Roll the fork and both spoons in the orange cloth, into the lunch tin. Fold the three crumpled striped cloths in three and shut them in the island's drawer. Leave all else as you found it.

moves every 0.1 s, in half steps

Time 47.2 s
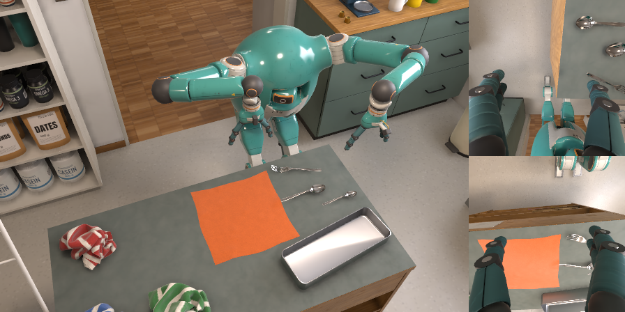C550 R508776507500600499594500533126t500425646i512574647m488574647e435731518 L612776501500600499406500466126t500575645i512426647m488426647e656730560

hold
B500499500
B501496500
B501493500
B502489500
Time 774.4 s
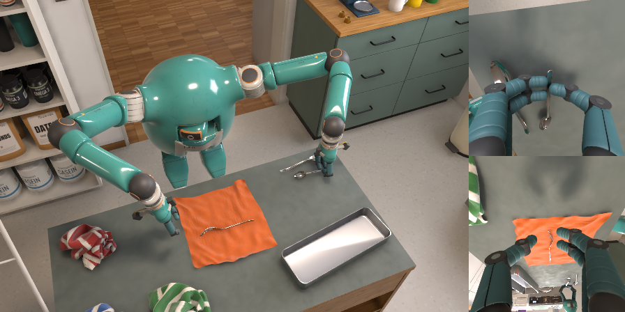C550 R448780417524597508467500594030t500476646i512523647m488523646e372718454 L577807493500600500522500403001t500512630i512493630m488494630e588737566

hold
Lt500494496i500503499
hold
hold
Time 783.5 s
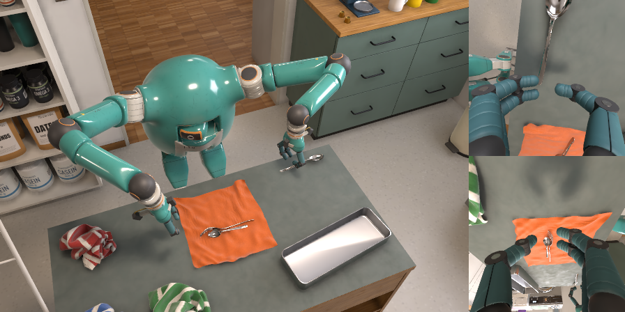C550 R448780417525597508467500594030t500476646i512523647m488523646e372718454 L547798497501600500556500417022t500520629i512481631m488481631e588736558

L516520521502494500500
L508522511
L503524506
L502526502
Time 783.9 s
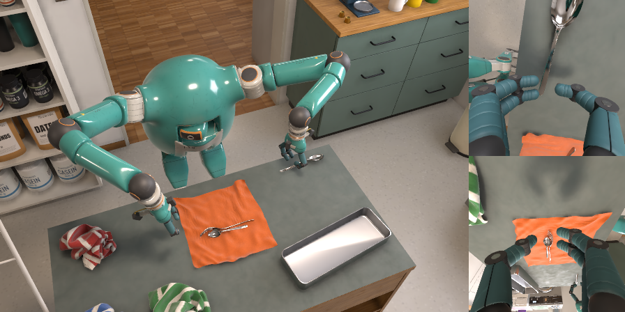C550 R448780417524597508467500594030t500476646i512523647m488523646e372718454 L549803499501600500558500418022t500520629i512481631m488481631e588737562

L502526502
L500518500
hold
hold
hold
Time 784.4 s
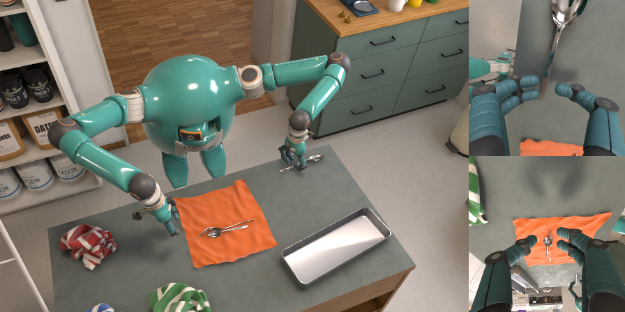C550 R448780417524597508467500594030t500476646i512523647m488523646e372718454 L549806499501600501558500418022t500520629i512481631m488481631e588738561

L501506504498510502500
L500512508498522502500
L500514510500526500500
L499514506500524500500
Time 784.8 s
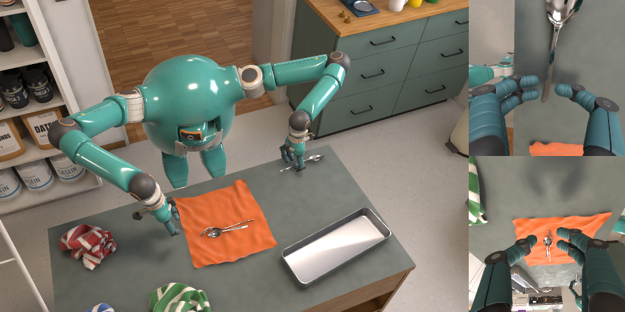C550 R448780417524597508467500594030t500476646i512523647m488523646e372718454 L549808500500600500547500412022t500520629i512481631m488481631e588738563

L500512502500516500500
L500512502500508500500
L500510502
L500508500
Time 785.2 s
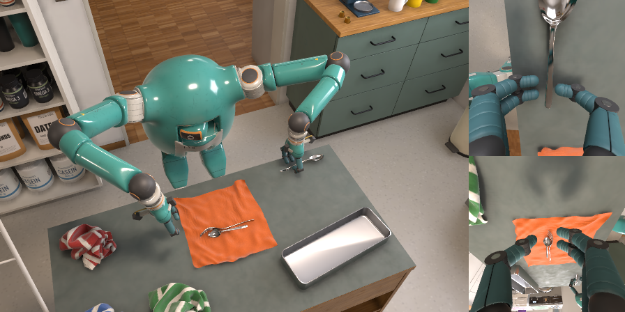C550 R448780417524597508467500594030t500476646i512523647m488523646e372718454 L549811501500600500540500408022t500520629i512481631m488481631e588738563

L500506500
hold
L500500500
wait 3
L500502500
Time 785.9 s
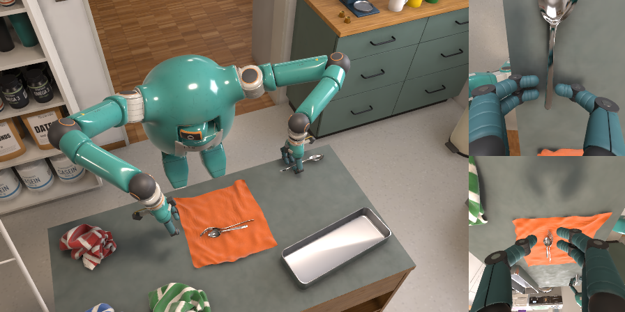C550 R448780417524597508467500594030t500476646i512523647m488523646e372718454 L549811501500600500540500408022t500520629i512481631m488481631e588739563

hold
L500504500
hold
L500502500
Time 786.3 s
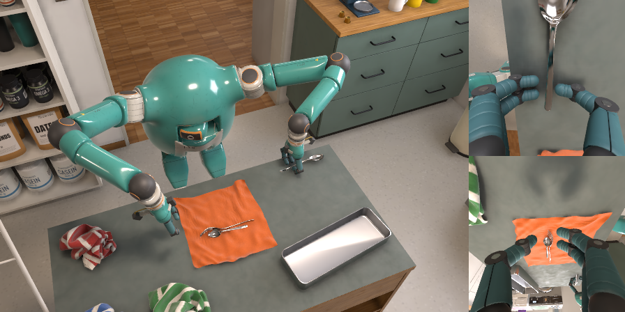C550 R448780417524597508467500594030t500476646i512523647m488523646e372718454 L549812501500600500540500408022t500520629i512481631m488481631e589739562

L500502500
hold
L500502500
L500502500
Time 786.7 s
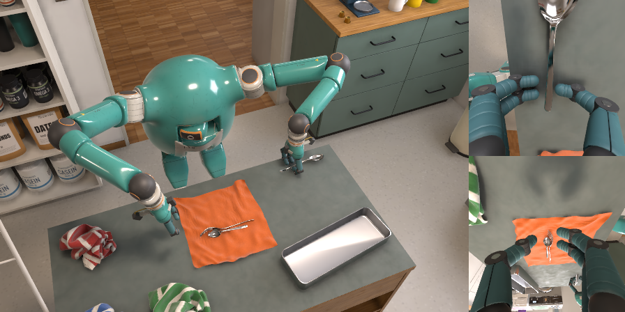C550 R448780417524597508467500594030t500476646i512523647m488523646e372718454 L549812501500600500540500408022t500520629i512481631m488481631e589739562

L500502500
hold
hold
Lt500495500i500505500m500505500
Lt500494500
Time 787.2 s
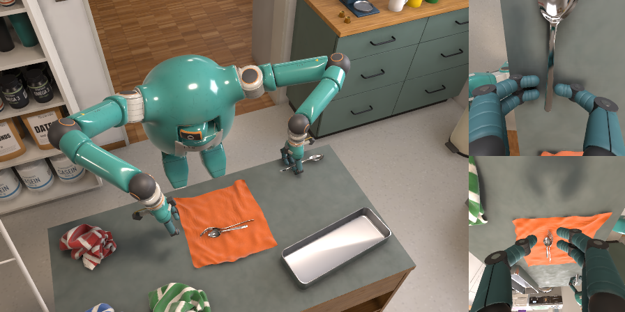C550 R448780417524597508467500594030t500476646i512523647m488523646e372718454 L549813501500600500540500408018t500518629i512483631m488483631e589739562

Li500505500m500506500
Lt500496500i500506500m500506500
Li500505500m500506500
Lt500497500i500505500m500506500
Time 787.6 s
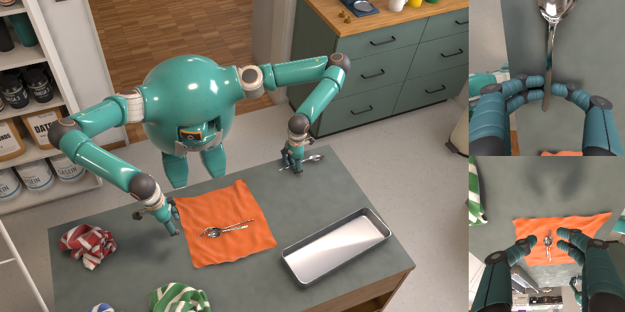C550 R448780417524597508467500594030t500476646i512523647m488523646e372718454 L549812501500600500540500408008t500514630i512489631m488489631e589739562

Lt500502500i500506500m500501500
Lt500500499i500501499m500502499
Lt500497498i500502498m500503498
L500504500t500494496i500502497m500504497
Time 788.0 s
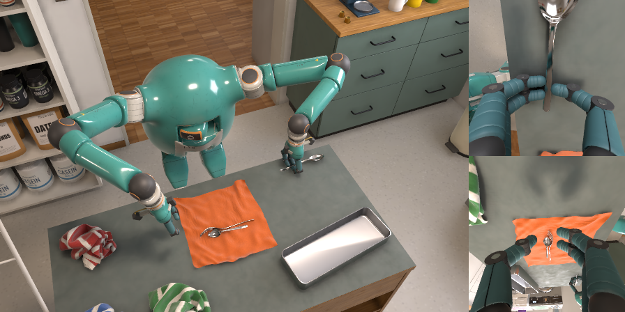C550 R448780417524597508467500594030t500476646i512523647m488523646e372718454 L549812501500600500540500408006t500514629i512490631m488490631e589739562

Li500503498
Lt500495497i500504498m500505498
Lt500495498
hold
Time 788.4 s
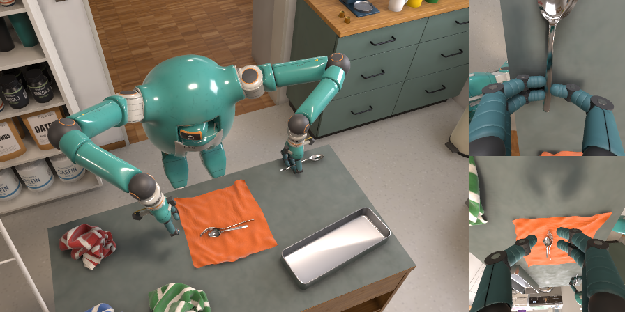C550 R448780417524597508467500594030t500476646i512523647m488523646e372718454 L549813501500600500540500408005t500513628i512491630m488491630e589739562

hold
hold
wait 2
L500498500
L500492500
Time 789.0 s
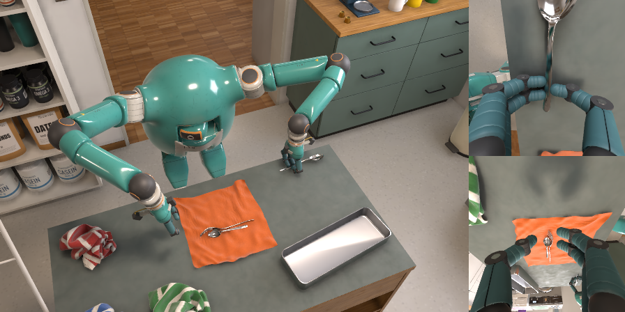C550 R448780417524597508467500594030t500476646i512523647m488523646e372718454 L549812501500600500540500408005t500513629i512491630m488491631e589739562

L502488500
L500486500
L500488500
L500488500
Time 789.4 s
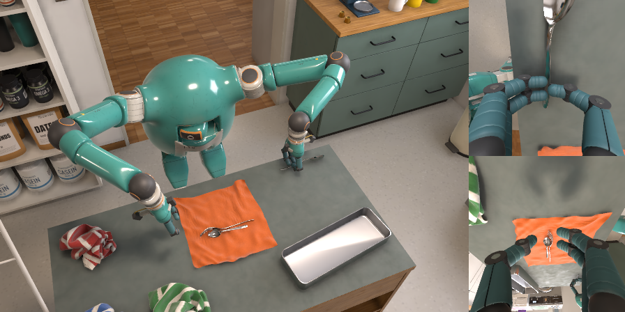C550 R448780417524597508467500594030t500476646i512523647m488523646e372718454 L549809501500600500540500408000t500509627i512493629m488495629e588738563

L500486500t500497500i500503499m500503499
L500486500t500498500i500503499
L500490500t500498503i500502502m500501502
Lt500498502m500500502
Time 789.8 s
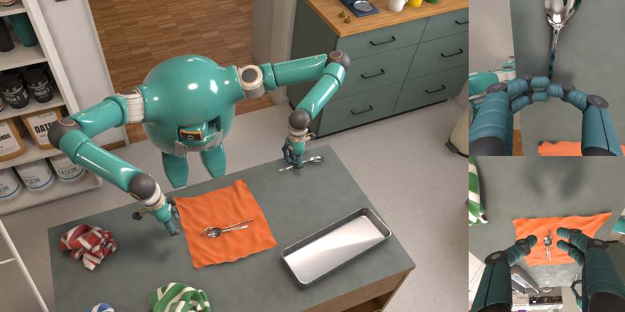C550 R448780417524597508467500594030t500476646i512523647m488523646e372718454 L549807501500600500540500408000t500507628i512496630m488496630e588737564

Lt500501501i500499501m500500501
L500500500t500498499i500502499m500503499
L513486502500502500500t500496497i500504497m500505497
L527468503i500504498
L537462503500504500500t500499499i500501499m500501499
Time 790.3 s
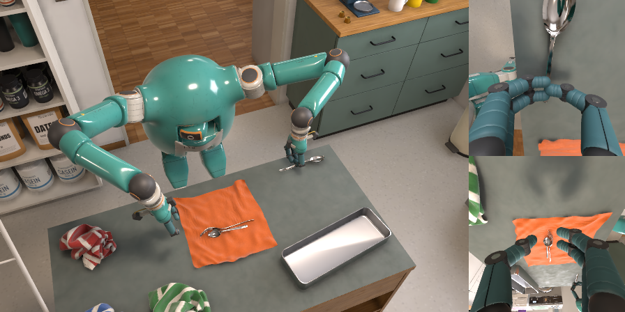C550 R448780417524597508467500594030t500476646i512523647m488523646e372718454 L552804501500600500539500408000t500506628i512497629m488498630e588736566

L544466504500506500500t500500501i500500501
L546474507
L549480509
L551486509
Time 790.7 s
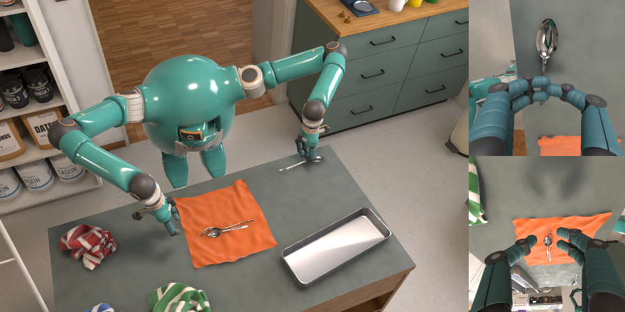C550 R448780417525597508467500594030t500476646i512523647m488523646e372718454 L562797503500600500537500407000t500506629i512496630m488497630e586734573

L553492510t500499499i500501499
L538496509
L517498505
hold
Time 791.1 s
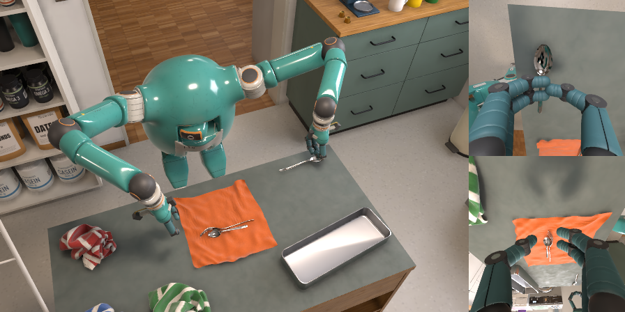C550 R448780417524597508467500594030t500476646i512523647m488523646e372718454 L570796504500600500537500407000t500506629i512496630m488497630e585732577

hold
hold
Lt500503504i500497503m500497503
Lt500519514i500479515m500479515
Lt500541520i500455520m500456520
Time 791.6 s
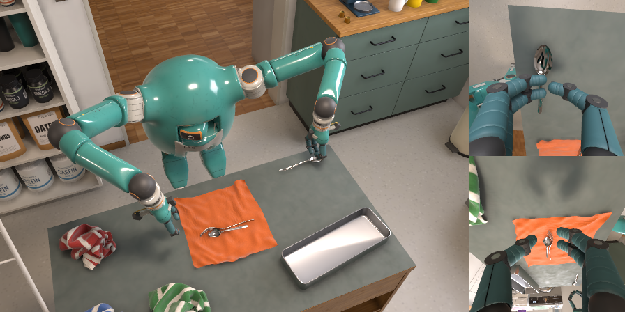C550 R448780417524597508467500594030t500476646i512523647m488523646e372718454 L570796504500600500537500407013t500516638i512486640m488486640e585732577

Lt500561513i500441514m500449516
Lt500551504i500455504m500453504
Lt500531497i500474497m500470497
Li500485496m500481495
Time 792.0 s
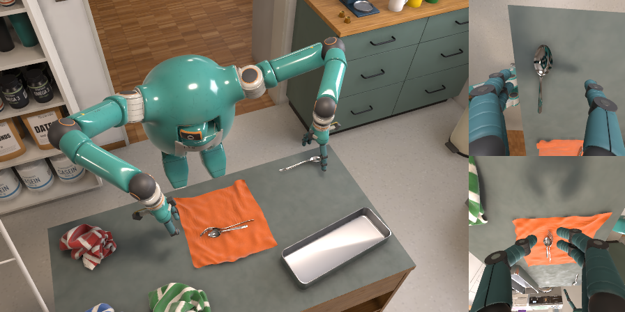C550 R448780417524597508467500594030t500476646i512523647m488523646e372718454 L570796504500600500537500407122t500573647i512434649m488434649e585732577

Lt500505498m500490497
Lt500500499i500498498m500498498
Lt500491499i500510499m500509499
L502504500t500488500i500512500m500512500
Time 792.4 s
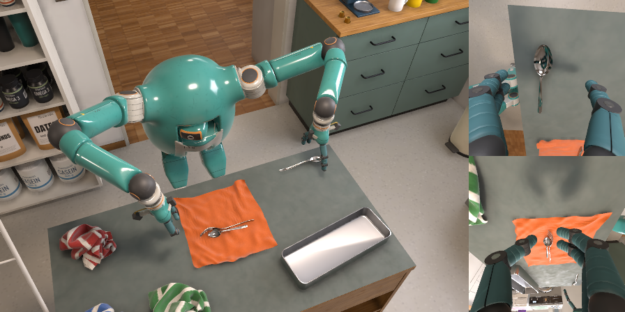C550 R448780417524597508467500594030t500476646i512523647m488523646e372718454 L570796504500600500537500407118t500569646i512434647m488434647e585732577

Lt500488500i500512500m500512500
L502504500t500491500i500512500m500512500
L502506502t500493500i500512500m500512500
L504506501t500495500i500512500m500512500
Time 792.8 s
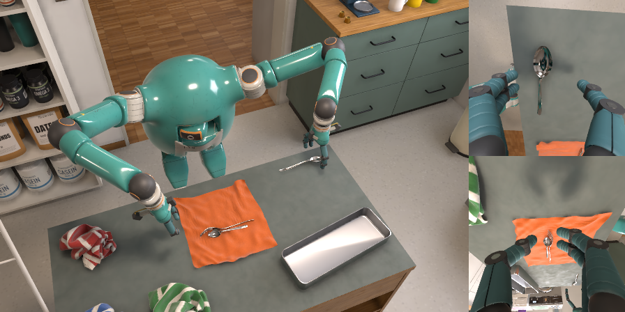C550 R448780417524597508467500594030t500476646i512523647m488523646e372718454 L570797505500600500537500407092t500558646i512449647m488448647e585732577

L504504501t500494499i500512500m500512500
L502504502t500493499i500512500m500512500
L502504502t500492500i500512500m500512500
L502504500t500491500i500512500m500512500
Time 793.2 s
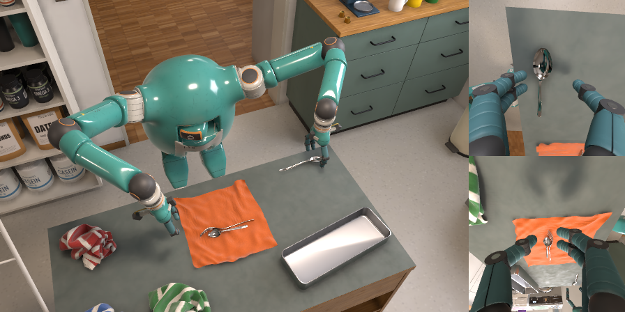C550 R448780417524597508467500594030t500476646i512523647m488523646e372718454 L571798505500600500537500407070t500550646i512462647m488462647e585732578

L502504500t500490500i500512500m500512500
L502506502t500490500i500512500m500512500
L502506502t500490500i500512500m500512500
L502504502t500488500i500512500m500512500
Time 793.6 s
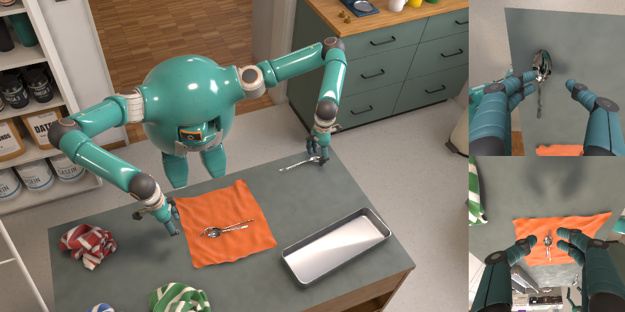C550 R448780417524597508467500594030t500476646i512523647m488523646e372718454 L571799505500600500537500407044t500538646i512476647m488476647e585732578

L504504499t500488500i500505500m500505500
L504504499t500488500i500505500m500506500
L502504500t500488500
L502504502t500499499m500502499
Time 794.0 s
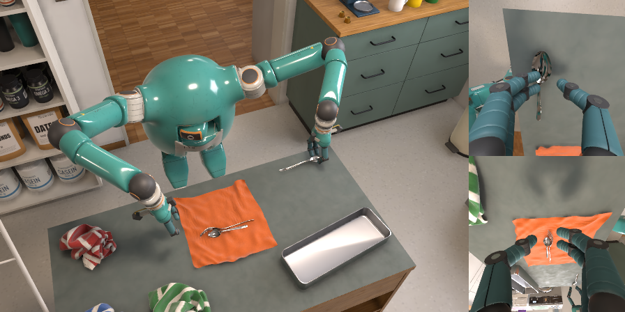C550 R448780417524597508467500594030t500476646i512523647m488523646e372718454 L572800505500600500537500407023t500523646i512482647m488483647e585732578

L502504502t500496499i500505499m500505499
L502504502t500495500i500501500m500501500
L502504500t500496500i500502499m500502500
L502502500t500494499i500504499m500503499
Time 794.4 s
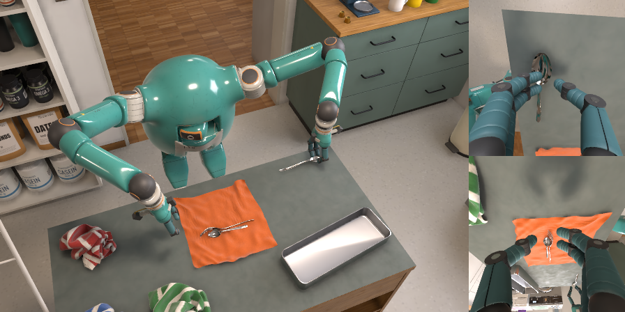C550 R448780417524597508467500594030t500476646i512523647m488523646e372718454 L572801505500600500537500407018t500520645i512485646m488485646e585732578

Lt500498500i500499500m500499500
hold
hold
hold
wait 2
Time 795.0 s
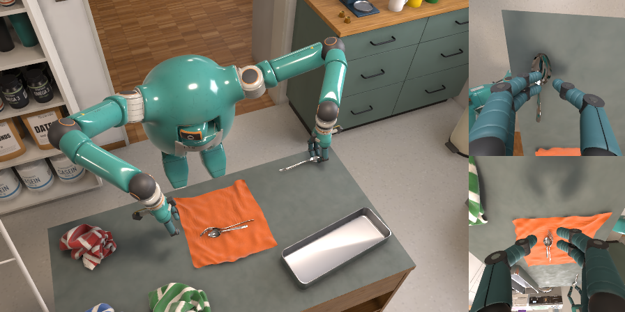C550 R448780417524597508467500594030t500476646i512523647m488523646e372718454 L573801505500600500537500407017t500518645i512484646m488484646e585732578

L504506501
L509512502
L513514502
L511514502
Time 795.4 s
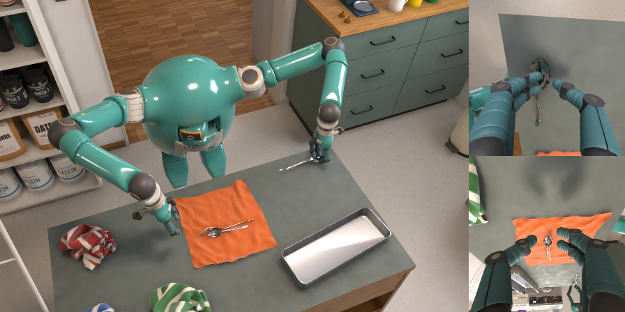C550 R448780417524597508467500594030t500476646i512523647m488523646e372718454 L574803505500600500537500407017t500518645i512484646m488484646e585733578

L507510503
hold
hold
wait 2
L500504498
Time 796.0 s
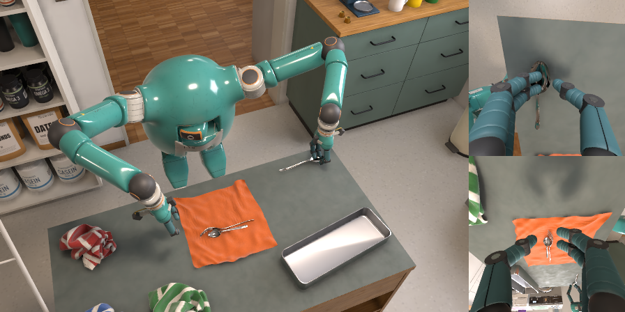C550 R448780417524597508467500594030t500476646i512523647m488523646e372718454 L575804506500600500537500407017t500518645i512484646m488484646e585733579

L500506498
L500508500
L500508500
L500508500
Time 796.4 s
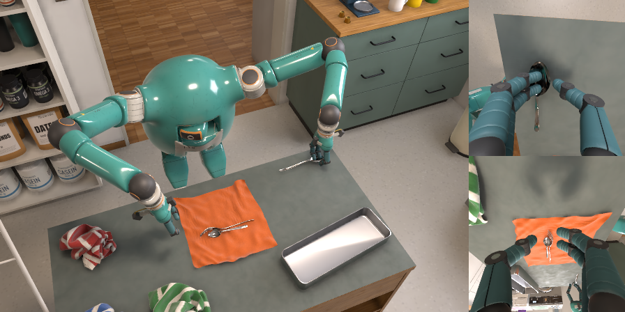C550 R448780417524597508467500594030t500476646i512523647m488523646e372718454 L575806505500600500537500407017t500518645i512484646m488484646e585733578

L500506500
L500506500
L500506500
L500500500m500499501
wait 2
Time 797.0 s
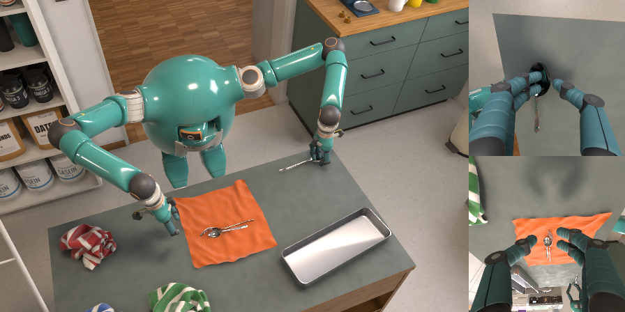C550 R448780417524597508467500594030t500476646i512523647m488523646e372718454 L575806505500600500537500407017t500518645i512484646m488484647e585733578

L500500500m500499501
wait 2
Lt500496500i500504500m500505500
hold
Lt500496500i500505500m500506500
Li500505500m500506499
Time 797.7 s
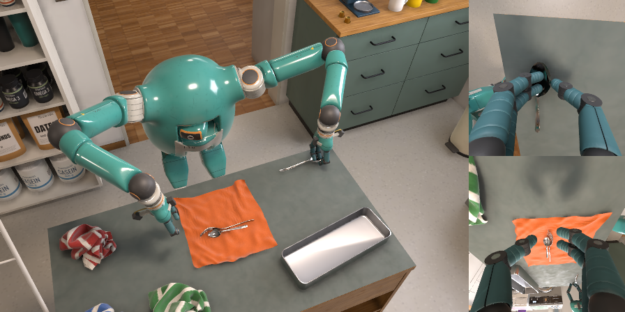C550 R448780417524597508467500594030t500476646i512523647m488523646e372718454 L575806506500600500537500407011t500515645i512487646m488486647e585733578

Lt500501500i500505500m500507499
Li500505500m500507499
Li500505500
Li500504500m500506500
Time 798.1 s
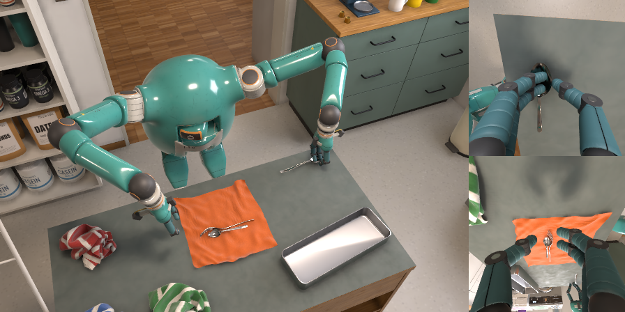C550 R448780417524597508467500594030t500476646i512523647m488523646e372718454 L575806506500600500536500407007t500517646i512493647m488491647e585733578

Lt500497499i500501499m500501499
Lt500491497i500504498m500504498
Lt500485494i500508496m500508496
Lt500485494i500509496m500509496
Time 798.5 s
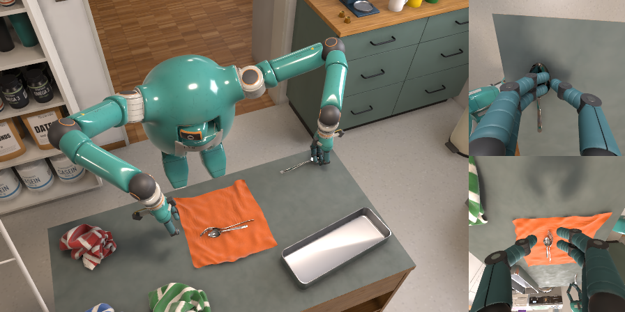C550 R448780417524597508467500594030t500476646i512523647m488523646e372718454 L575806505500600500537500407000t500513645i512496645m488495645e585733578

Li500509495
Li500510495m500509496
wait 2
L500496500
L500490500
